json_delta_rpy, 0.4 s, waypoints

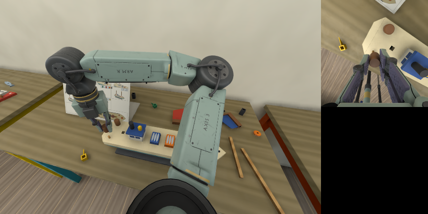R 455 287 966, 0 -1 -100, 50 -87 1, 22. Base. Head 12 44. Camera 236 17 1333, 70 15 -70, 21 -98 0

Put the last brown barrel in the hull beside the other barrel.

{"arm": {"position": {"x": -6.1, "y": 2.8, "z": -18.0}, "rotation": {"roll": 0.3, "pitch": 0.4, "yaw": -0.1}, "grip": 0.00}, "base": {"forward": 0.1, "left": 0.1, "turn_left": 0.0}}
